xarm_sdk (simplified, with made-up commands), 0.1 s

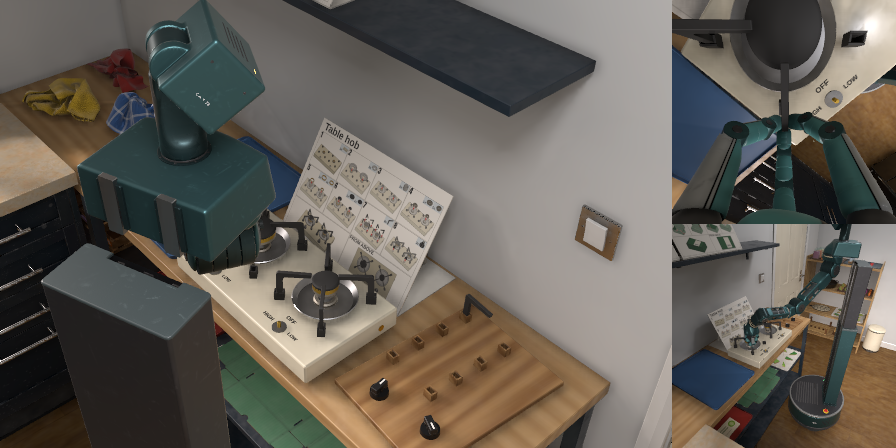R 520 372 145, 2 -9 -100, -100 9 -2, 4, tips 0 -10 152, 10 6 153, -9 5 152. Base. Camera -655 -604 1343, 68 38 -63, 49 -87 0
arm.set_servo_cartesian([520.5, 372.2, 145.0, -178.6, -5.1, -95.5])
arm.set_gripper_position(25)
arm.move_thumb(0.0, -9.5, 152.2)
arm.move_index(10.2, 5.9, 152.7)
arm.move_middle(-8.8, 5.1, 151.6)
base.move(0.0, 0.0, 0.0)

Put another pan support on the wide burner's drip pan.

arm.set_servo_cartesian([520.5, 372.4, 138.8, -178.6, -5.1, -95.5])
arm.set_gripper_position(24)
arm.move_thumb(2.0, 8.5, 141.2)
arm.move_index(-10.9, -12.1, 135.7)
arm.move_middle(6.2, -3.9, 142.6)
